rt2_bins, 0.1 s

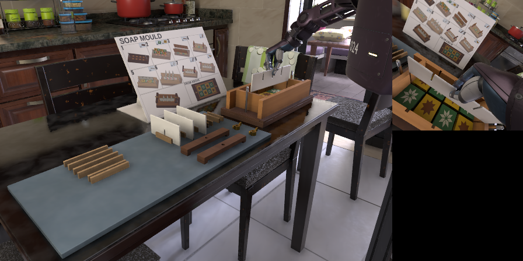R 131 -621 897, 13 20 -97, 76 -65 -3, 2, tips 13 29 105, 18 43 106, 3 45 105, -10 42 102, -23 42 92. Base. Camera 349 471 1166, 4 -91 -42, -100 -4 -1

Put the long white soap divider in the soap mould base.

0 128 128 128 127 128 129 255 128 128 128 128 128 128 128 128 128 128 128 128 128 128 128 128 128 128
